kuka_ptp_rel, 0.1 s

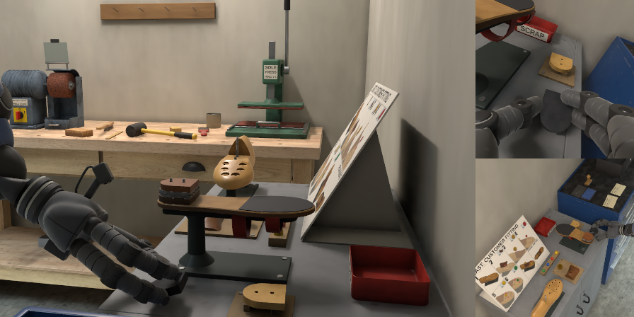R joints 137 30 -134 132 -68 -40 -89, 793 -227 37, 85 -17 -50, -5 -97 24, 29, tips 0 -27 176, 15 17 175, -15 31 179. Torso joints 444. Base. Camera 868 -843 316, 3 98 -19, 100 -3 1

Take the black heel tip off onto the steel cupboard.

PTP_REL {A1 -0.32, A2 -0.14, A3 -0.18, A4 -0.03, A5 0.07, A6 -0.38, A7 0.17}
GRIP(13.6)
